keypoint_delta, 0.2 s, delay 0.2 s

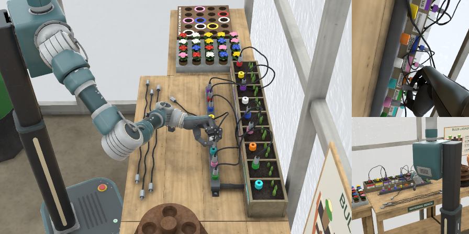R 108 1104 1079, 51 34 -79, 86 -17 48, 3, tips 17 34 107, 18 58 108, 6 45 63, -11 43 55, -22 42 50. Base. Camera 1192, -2 67 74, 100 3 0

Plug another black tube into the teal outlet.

R498512500508497504500497499t501510495i502491496m500500500r500500500l500500500 B500500500
